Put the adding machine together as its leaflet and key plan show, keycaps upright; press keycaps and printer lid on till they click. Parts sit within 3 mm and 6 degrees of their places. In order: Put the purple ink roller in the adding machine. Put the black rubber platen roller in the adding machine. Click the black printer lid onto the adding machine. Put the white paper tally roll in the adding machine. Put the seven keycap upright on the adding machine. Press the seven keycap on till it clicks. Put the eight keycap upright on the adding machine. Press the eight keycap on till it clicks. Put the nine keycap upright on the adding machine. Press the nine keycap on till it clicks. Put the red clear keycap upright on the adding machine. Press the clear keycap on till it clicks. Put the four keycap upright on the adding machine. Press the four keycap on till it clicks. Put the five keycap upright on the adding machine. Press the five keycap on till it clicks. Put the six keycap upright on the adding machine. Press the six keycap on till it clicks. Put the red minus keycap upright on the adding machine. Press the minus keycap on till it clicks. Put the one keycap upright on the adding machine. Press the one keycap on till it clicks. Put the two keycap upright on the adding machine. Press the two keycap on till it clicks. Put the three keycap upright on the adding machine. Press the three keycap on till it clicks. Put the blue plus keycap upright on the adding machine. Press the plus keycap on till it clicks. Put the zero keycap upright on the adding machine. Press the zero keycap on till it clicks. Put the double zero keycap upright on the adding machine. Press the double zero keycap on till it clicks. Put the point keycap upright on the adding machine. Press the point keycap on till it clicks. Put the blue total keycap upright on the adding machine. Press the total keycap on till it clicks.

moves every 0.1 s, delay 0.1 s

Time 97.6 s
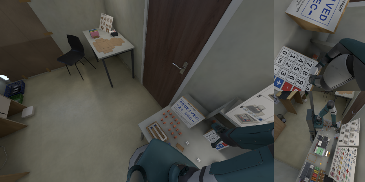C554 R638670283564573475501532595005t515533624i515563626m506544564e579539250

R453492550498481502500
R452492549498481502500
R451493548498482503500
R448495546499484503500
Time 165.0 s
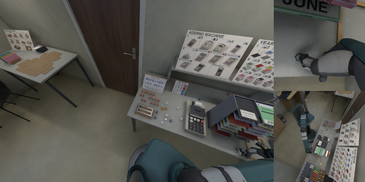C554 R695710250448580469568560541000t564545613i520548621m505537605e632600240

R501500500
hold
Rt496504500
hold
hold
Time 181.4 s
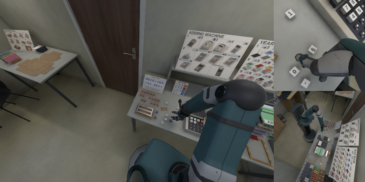C554 R577699321442580517577560478000t564545613i520547621m505537605e573557286

R525522499500500500500
R521525500
R511522499
R504516499
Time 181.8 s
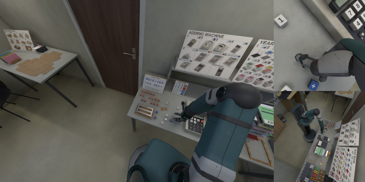C554 R585709320442580517577560477000t564545613i520547621m505537605e580566290

R500508500
hold
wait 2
Rt496503501
hold
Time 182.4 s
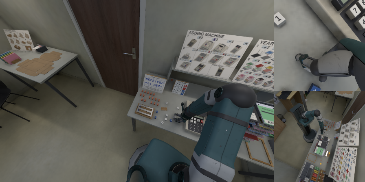C554 R585711321442580517577560478000t564545613i520547621m505537605e581567291

hold
Rt497503500
Rt497502501
hold
Rt497500501
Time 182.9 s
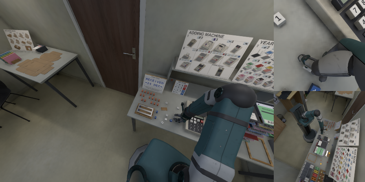C554 R585711321442580517577560478000t558549614i520547621m505537605e581567291

Rt497500501
hold
Rt497500501
hold
Rt497500501
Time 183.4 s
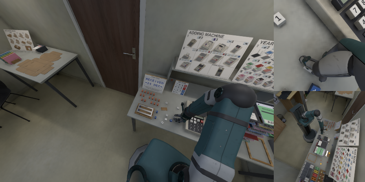C554 R585711321442580517577560478000t554549616i520547621m505537605e581567291

Rt497499501
hold
R500499500
R501489499t499500500
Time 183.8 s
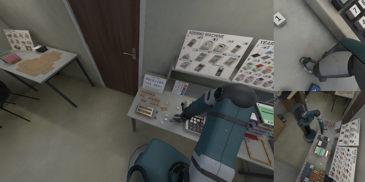C554 R585711321442580517577560478000t553547616i520548621m505537605e581567291

R504477497501500500500
R516468491503502498500t499501500
R528467483505505497500
R539473478506507496500
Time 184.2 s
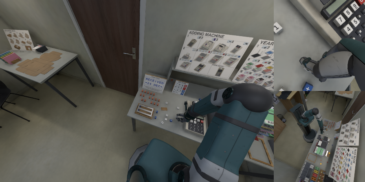C554 R590701318444580520577560478000t553548616i520548622m505537605e580561285

R545479477506508495500
R549486478505508495500
R550490479505508494500
R548497480505506494500
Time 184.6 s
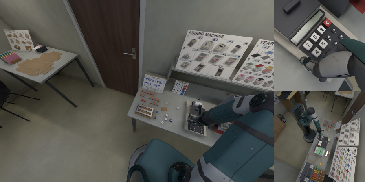C554 R611693309454582534579556473000t553548616i520548622m505537605e588552271

R544502482504505494500
R536509486503503495500
R527513490502502496500
R515514494
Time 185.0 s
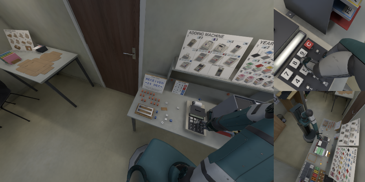C554 R625695303462583540581551472000t553548616i520548622m505537605e596556267

R506512497
R502507499
hold
hold
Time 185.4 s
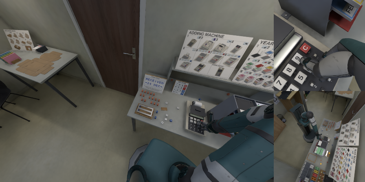C554 R627699303462583540581551472000t553548616i520548622m505537605e598558268

hold
R500501500500498499500
R499502500500496499500
R499502499
R500502500
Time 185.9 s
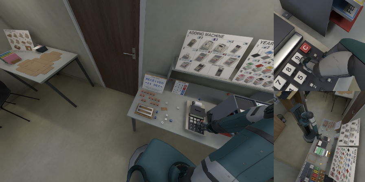C554 R627699302462584539583550474000t553548616i520548622m505537605e599558268

R501502500500500500500
R501502501
hold
R501501501
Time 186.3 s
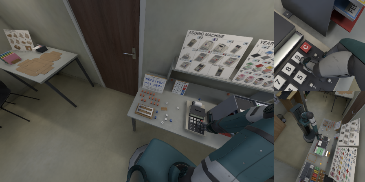C554 R627700303462584539583550474000t553548616i520548622m505537605e599559268

R500501500
hold
hold
hold
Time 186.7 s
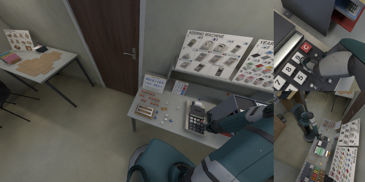C554 R627700303462584539583550474000t553548616i520548622m505537605e599559268

Rt502496501
hold
Rt502496501
Rt502497501
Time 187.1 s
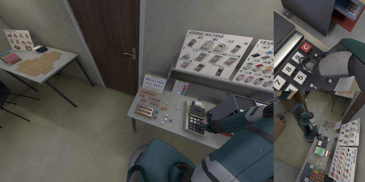C554 R627700303462584539583550474000t555545617i520548621m505537605e599559268

Rt500499501
Rt500499500
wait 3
R500491500t507501497
R501483501
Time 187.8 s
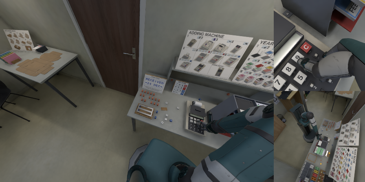C554 R627700303462584539583550474000t555543617i520548622m505537605e599559268

R504483506t507501497
R507490511500499500500t504501498
R507499511
R503506506
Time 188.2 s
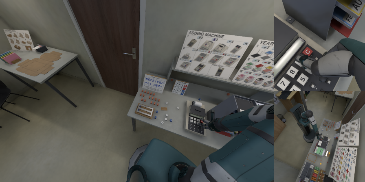C554 R629695305462584539583550475000t563544614i520548621m505537605e597556267

R500509501
R500509500
R501507500
R500507500i501503501
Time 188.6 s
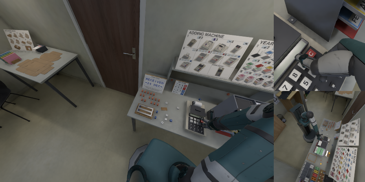C554 R630698306461584539583550475000t564544613i520544620m505537605e598559269

R499507500i502507503
R499507500i503513506
Ri504518508
R498506500
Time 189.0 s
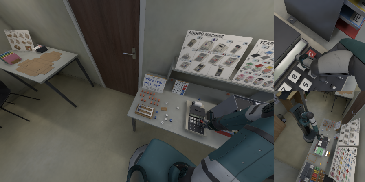C554 R630699306462584539583549475000t564544613i520541618m505537605e599560269

Ri502519508
Ri500519508
R498504501i499519508
R496493503i498519508
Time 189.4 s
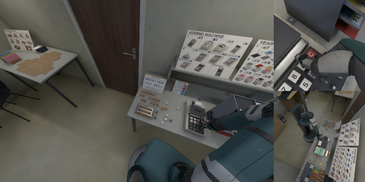C554 R630698307462584539583549475000t564544613i520542618m505537605e599559269

R492480507500499501500i498519507
R483467518501499501500i500519506
R473460529501498502500i502502500
R466458536502497502500i502490497
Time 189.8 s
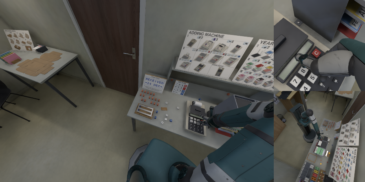C554 R624687313460583539583551477000t564545613i519563626m505537605e589551267

R464459540502497502500i501486495
R464462542502496502500i500489496
R463464544501495502500
R461467545501494502500
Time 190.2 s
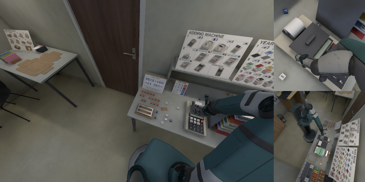C554 R610671329456581539583553483000t564545613i520548621m505537605e576544266

R460468546501494502500
R460469546501494502500
R460469547501494502500
R460470547501494501500
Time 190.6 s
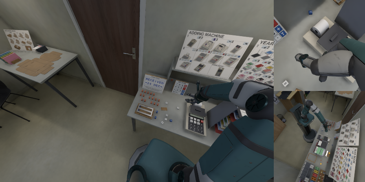C554 R594658348451579536583555490000t564545613i520548621m505537605e568542268

R460471547501495501500
R460471547501495502500
R460472546501496502500
R460472546501497502500
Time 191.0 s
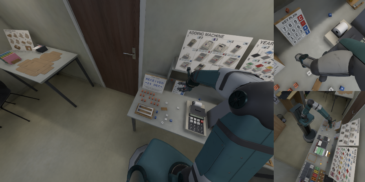C554 R579646367447578533582557497000t564545613i520548621m505537605e562544274

R460471546501497502500
R460471546501497502500
R461471545
R461471545501499502500
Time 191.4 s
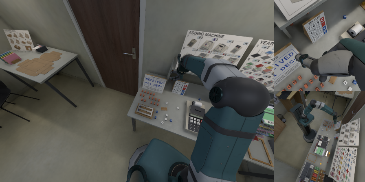C554 R565635384444577531581559500000t564545613i520548621m505537605e558548280

R461471544502500502500
R462471543502501502500
R464472540502501502500
R469476534501501502500
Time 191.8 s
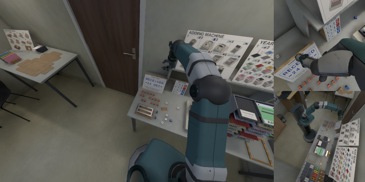C554 R549622404442575533579561500000t564545613i520548621m505537605e552561294

R475481527
R486489515501501501500
R495496506
hold
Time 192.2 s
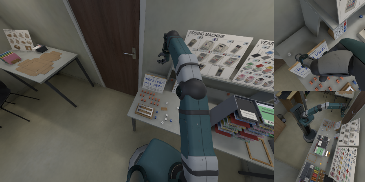C554 R542617411441574533578562500000t564545613i520548621m505537605e550572301

hold
R512500494501501500500
R527500488501503500500
R543499480501505500500
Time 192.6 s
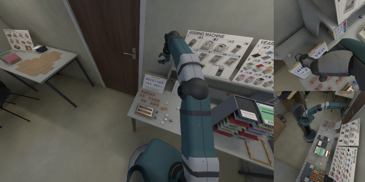C554 R545617409442573535578562499000t564545613i520548621m505537605e550570300

R553500476501507500500
R557500474501508499500
R558500473501508499500
R560500473500508499500
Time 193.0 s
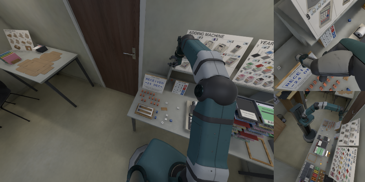C554 R569617399447573543578562492000t564545613i520548621m505537605e559555288

R560500474500508499500
R559500474500508499500
R559500474501509499500
R559500473501509499500
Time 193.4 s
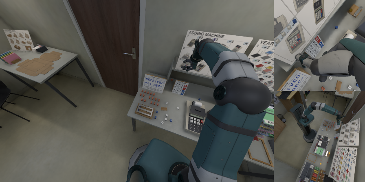C554 R590617389452573548578561484000t564545613i520548621m505537605e564551282

R559500473501509499500
R559501473500509499500
R560500474500509499500
R559501474500509499500
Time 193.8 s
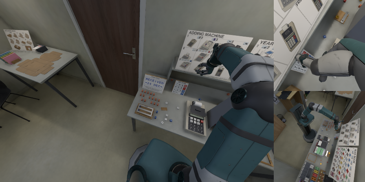C554 R613617379460574555576560475000t564545613i520548621m505537605e571548276

R559501473501509499500
R559500473501509499500
R559500473500509499500
R559500474500509499500
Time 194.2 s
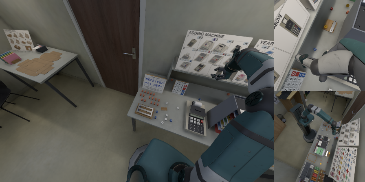C554 R637617368469574560573559465000t564545613i520548621m505537605e579549272

R559501474500509499500
R558500473501508498500
R558500473501508498500
R558500473500508498500
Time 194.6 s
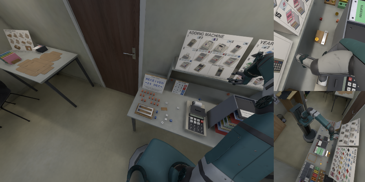C554 R661617357477574563569558457000t564545613i520548621m505537605e588553271

R558501474500508499500
R556501475500507498500
R553501476500506498500
R545500480500505499500
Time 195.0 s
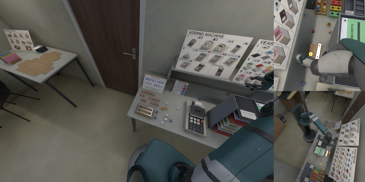C554 R687617346486574565565557449000t564545613i520548621m505537605e603563270

R535500485500504499500
R519500491501503499500
R507500496
hold
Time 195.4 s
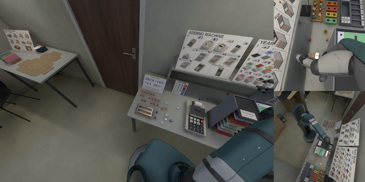C554 R696618341490574566563556447000t564545613i520548621m505537605e608570269

hold
hold
hold
R499497500
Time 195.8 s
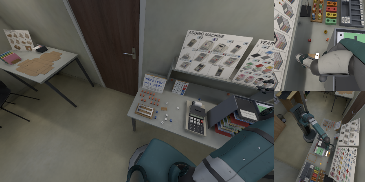C554 R697618341490574566563556447000t564545613i520548621m505537605e608569269

R499491500e500491500
R500483500e500483500
R500475500e501478500
R500474499e501479500
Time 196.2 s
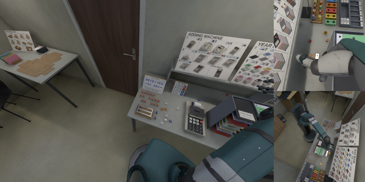C554 R697617341490574566563556447000t564545613i520548621m505537605e608570269

R500477500e501480500
R500480500e500480500
R500486500e500479500
R500494500
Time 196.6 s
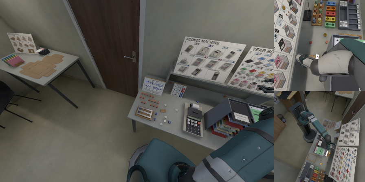C554 R697616341490574566563556447000t564545613i520548621m505537605e608569269

hold
hold
hold
hold
